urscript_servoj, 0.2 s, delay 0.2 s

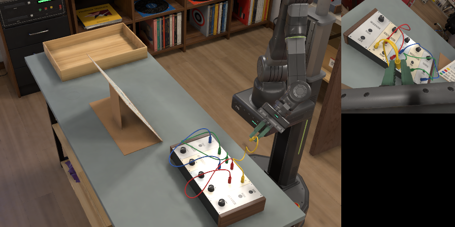R joints -63 24 118 -77 45 84, 405 309 1067, 76 -4 -65, 41 -75 52, 10. Torso joints 492. Base. Camera 1241 1157 2118, -39 -67 -63, -87 50 0
servoj([-1.1039, 0.4147, 2.0567, -1.3415, 0.7923, 1.4734])
rq_move(232)
set_torso([0.492])
set_base([0.000, 0.000, 0.0000])

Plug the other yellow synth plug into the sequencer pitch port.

servoj([-1.1069, 0.6174, 1.8575, -1.4779, 0.7928, 1.9597])
rq_move(254)
set_base([0.000, 0.000, 0.0002])
